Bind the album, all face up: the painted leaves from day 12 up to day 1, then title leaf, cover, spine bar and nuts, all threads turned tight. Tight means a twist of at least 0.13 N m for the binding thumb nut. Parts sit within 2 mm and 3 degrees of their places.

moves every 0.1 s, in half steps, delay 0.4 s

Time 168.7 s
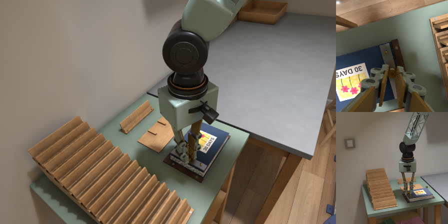C541 R507628346500600500411500455016e575447332

R500502500500582500500
R500502500499580502500
R500502500499580502500
R500502500500580500500
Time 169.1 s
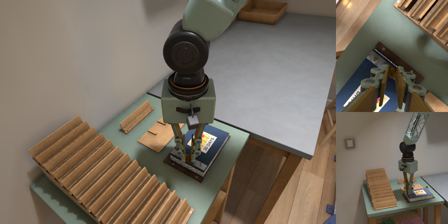C541 R507628346500600500401500514016e575447332

R500502500498580499500
R500502500498580499500
R500502500500580500500
R500502500500578500500
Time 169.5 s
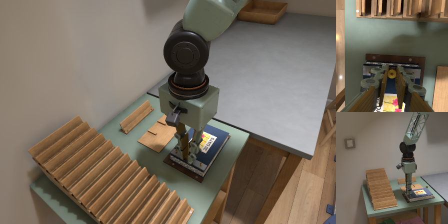C541 R507628346499600500428499569016e575447332

R500502500500554500500
hold
hold
R500502500500500500500
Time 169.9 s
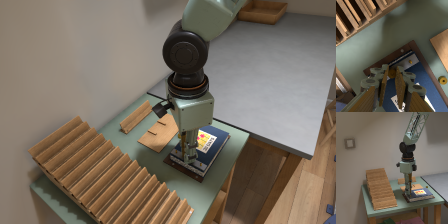C541 R507628346500600500481500598016e575448332

hold
R500502500500498500510
R500500500500472500509
R500500500500440500500
R500500500500422500500
R500500500500418500500
